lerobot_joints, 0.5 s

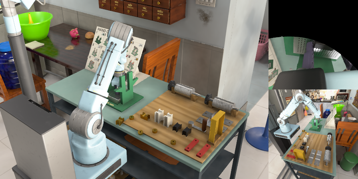R joints -8 42 29 104 -41 47 105, 512 237 59, 0 1 -100, -91 -42 0, 45. Torso joints 543. Base. Camera -564 -817 955, 64 56 -52, 65 -76 -3
{"j1.pos": -7.7, "j2.pos": 42.1, "j3.pos": 28.6, "j4.pos": 104.3, "j5.pos": -41.4, "j6.pos": 47.4, "j7.pos": 105.0, "grip.pos": 62, "t1.pos": 543.4, "forward.pos": 0.0, "left.pos": 0.0, "turn_left.pos": 0.0}

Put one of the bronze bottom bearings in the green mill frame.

{"j1.pos": -7.2, "j2.pos": 40.6, "j3.pos": 29.3, "j4.pos": 103.9, "j5.pos": -40.6, "j6.pos": 49.4, "j7.pos": 103.4, "grip.pos": 65, "t1.pos": 543.5, "forward.pos": 0.0, "left.pos": 0.0, "turn_left.pos": 0.0}
